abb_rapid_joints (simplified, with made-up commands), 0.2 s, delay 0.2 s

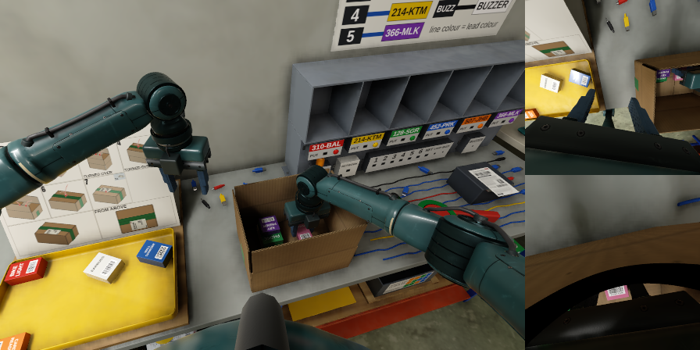R joints 54 15 -76 55 57 -72 25, 538 -115 23, 4 1 -100, 27 -96 1, 43. L joints 68 34 -67 92 73 -101 47, 494 158 251, 0 -1 -100, -10 -99 1, 60. Torso joints 484. Base. Head 0 44. Camera 111 0 656, 72 0 -70, 0 -100 0
T_ROB_R: MoveAbsJ [54.2,14.6,-75.7,54.9,57.5,-71.6,25.1], v10, fine, tool0;
T_ROB_R: g_MoveTo 42.6;
T_ROB_L: MoveAbsJ [68.4,33.7,-66.9,92.3,72.5,-100.6,47.4], v10, fine, tool0;
T_ROB_L: g_MoveTo 60.4;
Set_torso [484.1];
Set_base [0.0,0.0,0.0];
Set_head [-0.1,44.1];

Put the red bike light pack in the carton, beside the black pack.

T_ROB_R: MoveAbsJ [54.5,14.6,-75.6,55.0,57.7,-72.3,25.1], v20, fine, tool0;
T_ROB_R: g_MoveTo 51.5;
Set_base [-0.1,0.1,0.0];
